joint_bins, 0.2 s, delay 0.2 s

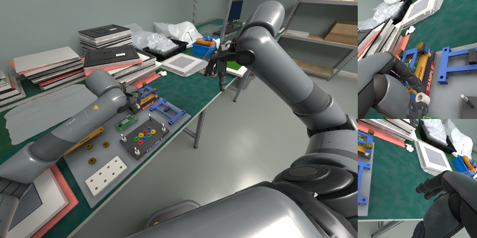R joints 25 71 3 133 67 -97 46, 504 -291 264, 0 0 -100, 100 0 0, 96, tips 17 -13 122, 29 106 123, 6 107 125, -18 107 121. L joints 49 44 -46 114 40 -77 46, 604 49 131, 6 -2 -100, -93 36 -7, 3, tips 16 -32 124, 25 -58 125, 6 -44 63, -13 -42 56. Torso joints 524. Base. Camera 125 -23 526, 63 -19 -75, -29 -96 0

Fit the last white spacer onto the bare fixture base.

128 128 128 128 128 128 128 255 128 128 128 128 128 128 128 128 128 128 128 128 127 124 123 131 121 126 134 0 128 128 128 128 128 128 128 128 128 128 128 128 128 128 128 128
